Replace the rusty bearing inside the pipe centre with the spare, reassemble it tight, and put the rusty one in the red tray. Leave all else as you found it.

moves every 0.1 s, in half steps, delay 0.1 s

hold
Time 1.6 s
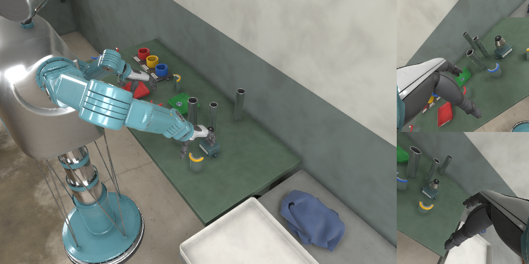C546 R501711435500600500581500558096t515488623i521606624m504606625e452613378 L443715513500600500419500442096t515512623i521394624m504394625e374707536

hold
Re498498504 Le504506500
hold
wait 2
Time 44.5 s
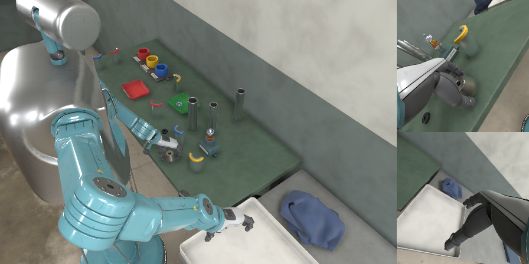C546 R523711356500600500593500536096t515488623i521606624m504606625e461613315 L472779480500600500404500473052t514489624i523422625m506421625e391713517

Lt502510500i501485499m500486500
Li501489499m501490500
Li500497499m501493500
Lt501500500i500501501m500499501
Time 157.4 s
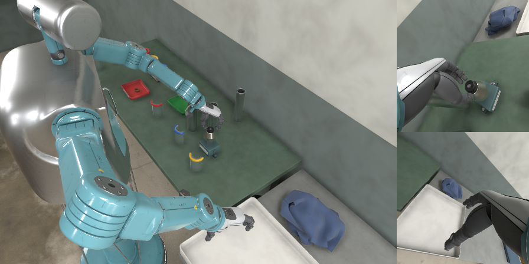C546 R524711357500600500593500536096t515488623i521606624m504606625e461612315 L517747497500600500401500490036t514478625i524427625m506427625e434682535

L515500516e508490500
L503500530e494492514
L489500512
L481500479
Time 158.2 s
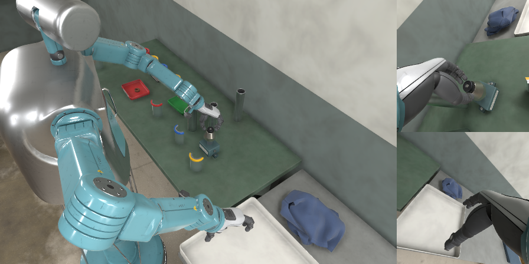C546 R523711356500600500593500536096t515488623i521606624m504606625e461612315 L516747496500600500401500490037t515479625i524427625m506427625e434681536

L502500496500484500500t500496500i500501501m500502501
L503500492500470500500t500494500i500504501m500504501
L503500492500478500500i500504500m500504500
Lt500495500i500506500m500506500
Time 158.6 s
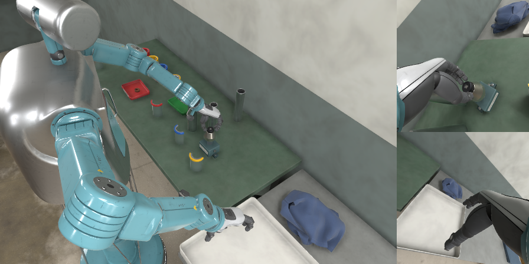C546 R523711356500600500593500536096t515488623i521606624m504606625e461612315 L517747495500600500403500476030t515475625i524430626m506430626e435683533

Lt500500499i500506500m500506500
Li500505500m500505500
Li500506500m500501500
Lt501490498i500504498m500503498
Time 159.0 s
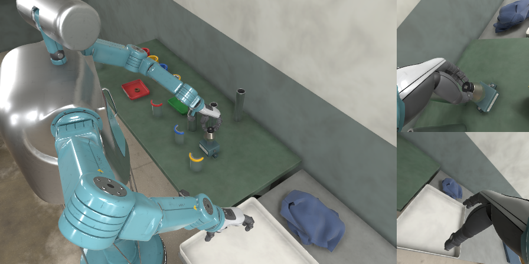C546 R524711356500600500593500536096t515488623i521606624m504606625e461612315 L517747495500600500403500476026t515476624i524435626m506435626e435683532

Lt502480496i499507498m500507497
L499500499500506500500t502477494i498508497m500509496
L500500500500538500500t502482496i499508498m500507498
L501502499500574500500i499509497m499507497e497464535
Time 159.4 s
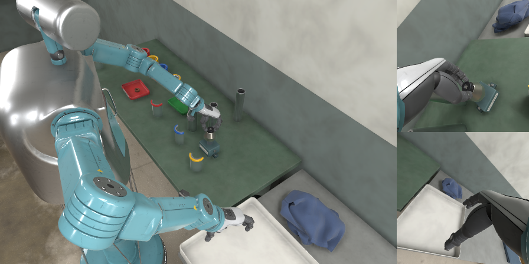C546 R523711357500600500593500536096t515488623i521606624m504606625e461612315 L517747495500600500402500481023t515473624i524435626m507435625e435683533

L499502499500584500500t502483495
L499502499499578501500t501482495
L500500500499572501500t499481494i498511497m500508497
L500500500500566500500t498479493i498512496m501509497
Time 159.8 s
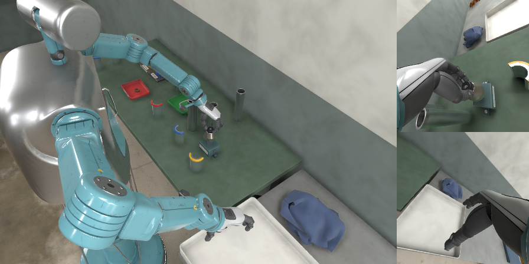C546 R523711357500600500593500536096t515488623i521606624m504606625e461612315 L517747495499600500407499538021t519472624i524435625m505437624e436675539

L500500500500562500500t497478493
L500498497500554500500t496478493i498513496
L499498496499532499500
hold
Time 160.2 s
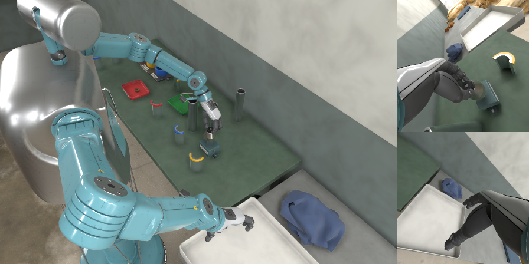C546 R524711357500600500593500536096t515488623i521606624m504606625e461612315 L517747496500600500429500571021t521472624i524434626m506439624e439673537

Lt492478492m500506497
hold
Lt494487496i499509497m500504498
L497498494500500500500t499498500i500502500m500501500
L497498494500498500500t500501500i500499500m500499500
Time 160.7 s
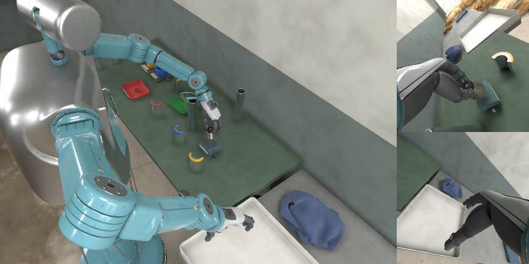C546 R524711357500600500593500536096t515488623i521606624m504606625e461612315 L517747496500600500430500572021t521472624i524434626m505439625e439674536

Lt500501500i500498500m501498500
Lt499501500i500497500m501497500
L497498497500504500500t500502500i500497500m500497500
L499488499t498507500i500493500m500491500
